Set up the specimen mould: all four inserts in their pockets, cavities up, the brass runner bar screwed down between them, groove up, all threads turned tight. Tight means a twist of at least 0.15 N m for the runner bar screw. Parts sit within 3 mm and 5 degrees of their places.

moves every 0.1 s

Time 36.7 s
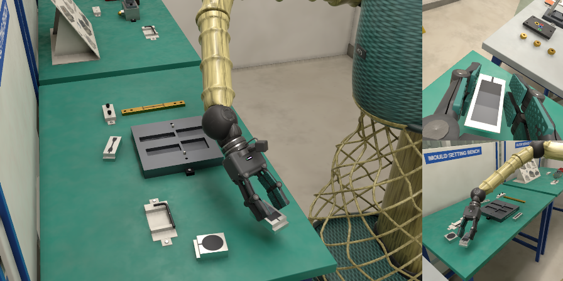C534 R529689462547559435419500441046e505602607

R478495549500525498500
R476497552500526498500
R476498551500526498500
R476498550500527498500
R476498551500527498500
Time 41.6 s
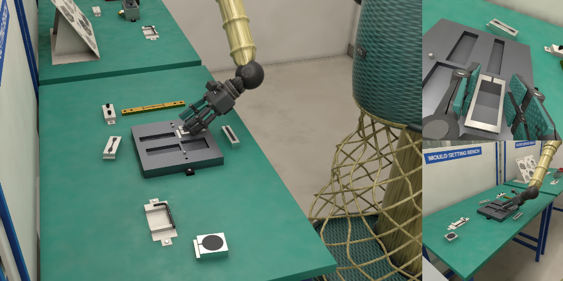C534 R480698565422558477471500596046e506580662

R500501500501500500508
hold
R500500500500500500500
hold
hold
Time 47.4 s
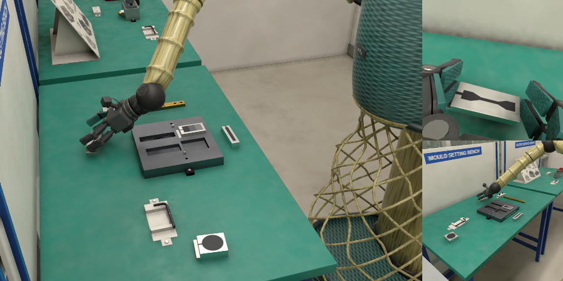C534 R404703557417556498498500600091e500599641

R500500500500500500490
R500500500500500500490
R500500500500500500490
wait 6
R499500500
hold
hold
R500497500
R500492500
R500483500e502487501
R502475499500498500500e503481504
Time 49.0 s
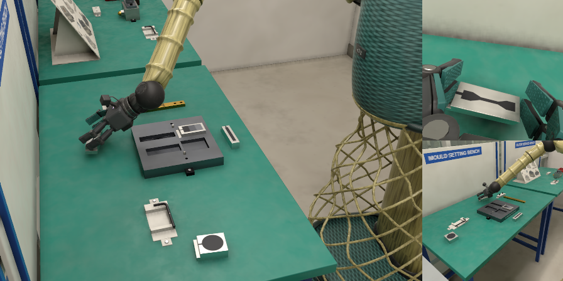C534 R404701557417556498498500600091e500597641

R508472497500494500500e504478511
R513474496500490499500e505477518
R518480494499483498500e505480525
R524486491499476498500
R532492489500470499500
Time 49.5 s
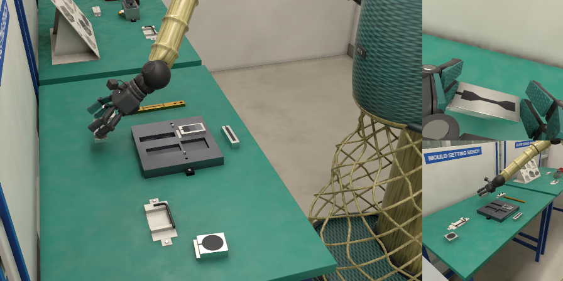C534 R412690554422557477472501596091e503586652

R535495488500467498500
R537497488500466497500
R536496487500466498500
R537496487500466498500
R537497488501466498500
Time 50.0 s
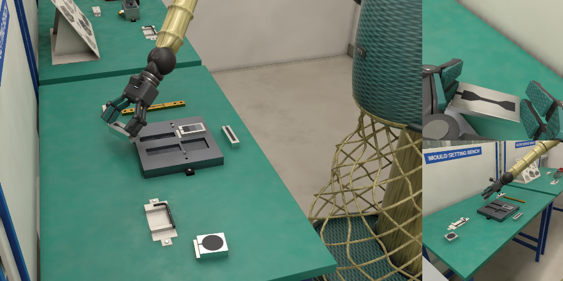C534 R431688547452560436421502561091e506584669

R537497489501467499500
R537497489501467499500
R537497489502466498500e499498492
R535497489502467499500
R532500490502470499500
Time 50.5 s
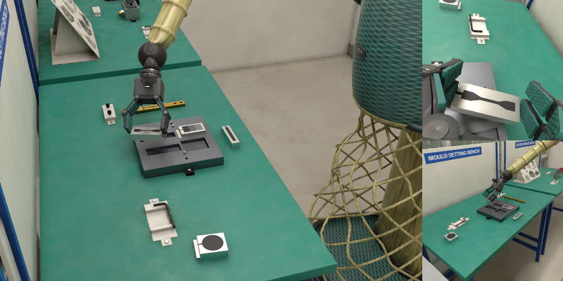C534 R451687541499563422400503503091e506583667

R527503492501474499500
R520506494501481500500
R514508497501488500500
R508506498500494500500
R503505499500497500500
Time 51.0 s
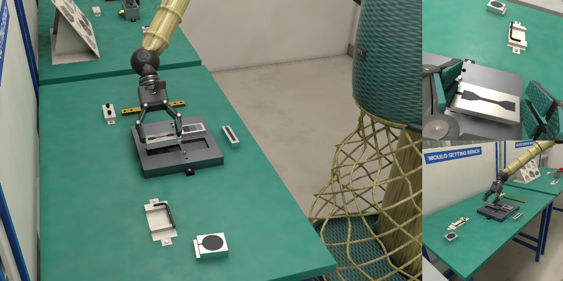C534 R460691538523564427404503472091e504587661

hold
hold
hold
R501498501
hold
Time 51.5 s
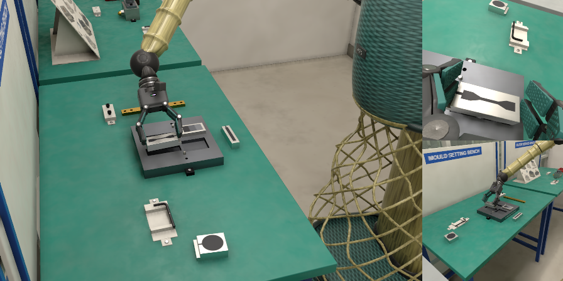C534 R461692538524564427404503471091e503587661

hold
R501503500501501500500
R501507500
R501507500
R500505500
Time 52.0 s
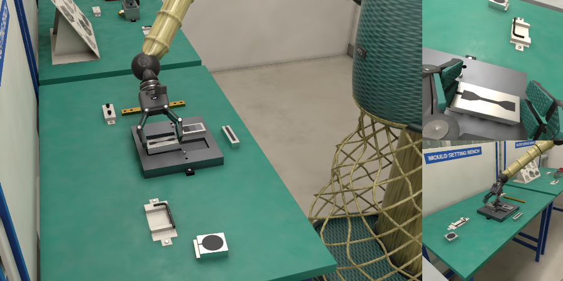C534 R461695538524564427404504472091e503589660

R500502499
R499500497
R500500499497500501500
R501501502494500501500
R501503503492500500500
